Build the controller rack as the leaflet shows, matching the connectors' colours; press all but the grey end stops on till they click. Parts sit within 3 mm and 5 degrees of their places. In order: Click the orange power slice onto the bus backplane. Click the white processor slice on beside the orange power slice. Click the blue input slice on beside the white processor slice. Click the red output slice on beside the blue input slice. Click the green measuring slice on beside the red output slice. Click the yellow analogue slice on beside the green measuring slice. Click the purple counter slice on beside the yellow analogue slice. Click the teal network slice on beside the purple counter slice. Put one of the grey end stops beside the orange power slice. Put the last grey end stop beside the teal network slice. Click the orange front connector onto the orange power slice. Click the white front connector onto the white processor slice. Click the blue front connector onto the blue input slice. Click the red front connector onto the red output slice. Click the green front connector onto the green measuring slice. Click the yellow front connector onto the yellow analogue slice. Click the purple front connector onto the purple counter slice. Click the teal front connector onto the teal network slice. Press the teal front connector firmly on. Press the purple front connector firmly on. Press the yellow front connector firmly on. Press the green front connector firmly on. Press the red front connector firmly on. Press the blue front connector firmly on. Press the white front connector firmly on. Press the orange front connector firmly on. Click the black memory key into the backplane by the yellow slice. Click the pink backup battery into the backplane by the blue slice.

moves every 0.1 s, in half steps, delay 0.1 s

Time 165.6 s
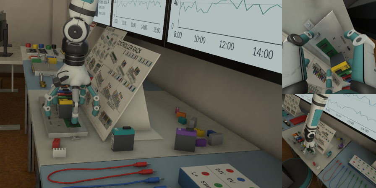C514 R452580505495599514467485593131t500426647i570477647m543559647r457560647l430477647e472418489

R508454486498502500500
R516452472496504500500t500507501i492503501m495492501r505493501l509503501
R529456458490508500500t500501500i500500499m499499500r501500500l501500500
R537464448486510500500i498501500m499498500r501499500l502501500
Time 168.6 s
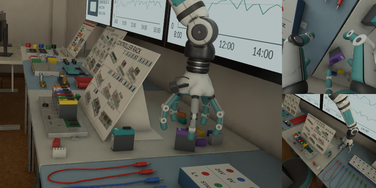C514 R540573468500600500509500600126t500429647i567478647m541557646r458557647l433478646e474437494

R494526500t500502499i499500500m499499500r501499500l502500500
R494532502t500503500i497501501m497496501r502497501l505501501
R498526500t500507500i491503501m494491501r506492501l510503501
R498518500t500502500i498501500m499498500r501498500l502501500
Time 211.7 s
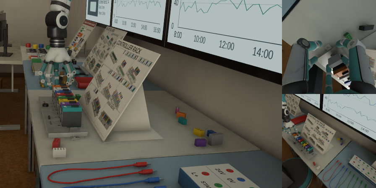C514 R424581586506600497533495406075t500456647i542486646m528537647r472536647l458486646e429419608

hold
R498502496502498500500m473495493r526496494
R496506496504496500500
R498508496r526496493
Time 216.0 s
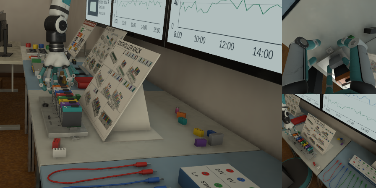C514 R422585587506600499535497406083t500451647i546485646m528542647r473542647l454485646e428423609

R496500506t500496500i504498500m471498492r527499492l496499500
R496500506t500499500i501499500m471496492r528496492l499500500
R496500506t500496500i504499500m473497493r526498493l496498500
R498500504t500499500i501500500m472495493r526496493l498499500
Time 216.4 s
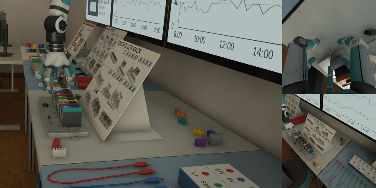C514 R422585589506600498535497406090t500449647i549484646m528546646r473546646l451484646e427423609

R498500506t500496500i505499500m474497494r524498494l495498500
R496498506t500493500i507498500m476499495r522500495l493498500
Rt500492500i508497500m478501496r520502496l492498500
Rt500494500i506498500m481498496r517499497l494498500
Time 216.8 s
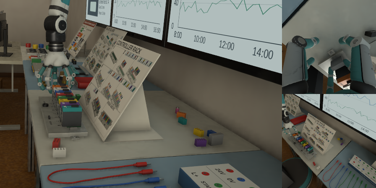C514 R422585590506600499535497406099t500443647i554483646m528551646r472551646l446482646e426423609

Rm482497497r516498497
Rm483496497r515497498
Rm484496498r514497498
Rm486496498r513497499
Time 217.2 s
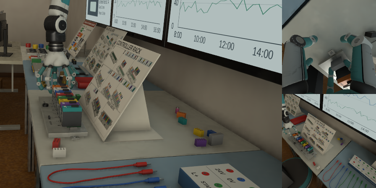C514 R422585590506600499535497406103t500439647i558481646m528552646r472552646l442481646e426423610

Rm487496498r512497499
Rm488496499r511496499
Rm489496499r509496499
Rm490496499r508496499
Rm491495499r507496500
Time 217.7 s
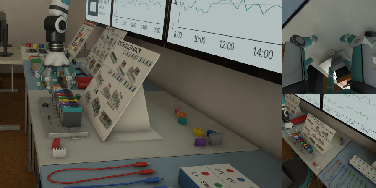C514 R421585590506600499535497406103t500439647i558481646m529552646r472552646l442481646e426423610

Rm492495499r506496500
Rm493495500r505496500
Rm494496500r504497500
Rm493498500r502497500
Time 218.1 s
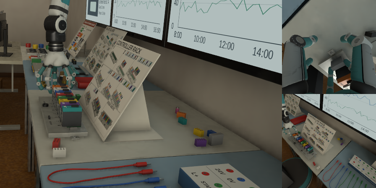C514 R421585590506600499535497406102t500439647i558481646m529551646r471550647l442481646e426423609

Rm494498500r501497500
Rm495498500r502499500
Rm496498500r501499500
Rm497498500r501500500
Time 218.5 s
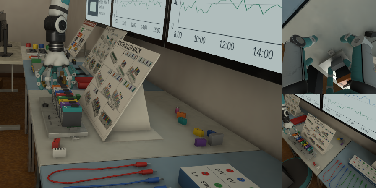C514 R422585590506600499535497406102t500439647i558481646m529551647r470550647l442481646e426423609

Rm498499500r499500500
Rm499499500
Rm499499500r498500500
Rm500499500r496499500
Rm501499500r495500500
Rm502499500
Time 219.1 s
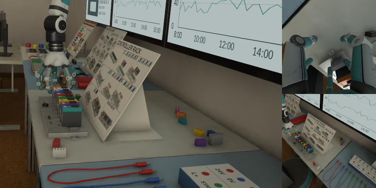C514 R421585590506600499535497406103t500439647i558481646m530551647r468550647l442481646e426423610

Rm503499500
Rm504499500
Rm504500500
R500496498r499500500
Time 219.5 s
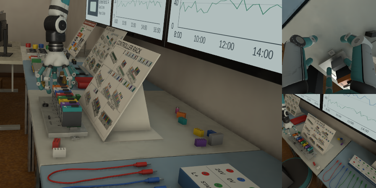C514 R421585590506600499535497406105t500439647i558481646m533549647r465550647l442481646e426423610

R500484498
R500468498t500501500i498501500m499499500r501499500l502501500
R506456486502502500500t500505500i495502500m497496500r503496500l505502500
R514452470500506502500t500508500i492503500m495493500r505493500l508503500
